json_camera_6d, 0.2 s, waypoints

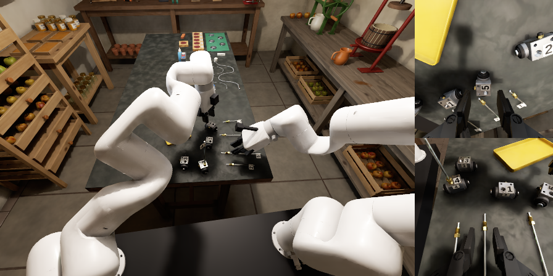R 126 38 752, -70 44 56, 2 -77 64, 30. L 5 -107 830, 11 68 72, 54 -65 53, 44. Camera 661, 0 -63 -77
{"right": {"position": [0.126, 0.038, 0.752], "rotation": [-0.712, -0.460, -0.530, 0.024, -0.771, 0.636], "gripper": 0.030}, "left": {"position": [0.005, -0.107, 0.830], "rotation": [-0.832, -0.330, 0.445, 0.543, -0.651, 0.531], "gripper": 0.044}}

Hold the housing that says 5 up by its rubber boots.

{"right": {"position": [0.126, 0.039, 0.752], "rotation": [-0.712, -0.460, -0.530, 0.025, -0.771, 0.637], "gripper": 0.030}, "left": {"position": [-0.015, -0.111, 0.844], "rotation": [-0.815, -0.260, 0.518, 0.545, -0.649, 0.531], "gripper": 0.039}}
